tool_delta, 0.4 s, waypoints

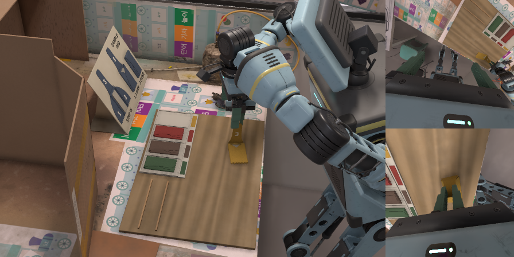R 211 1370 1634, 0 100 -2, 100 0 6, 13. L 124 925 1155, 0 100 0, -16 0 99, 110. Base. Camera 2251, 2 65 76, 100 -3 0

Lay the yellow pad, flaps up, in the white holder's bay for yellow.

R445502532500500500500 L500499500 B500500500
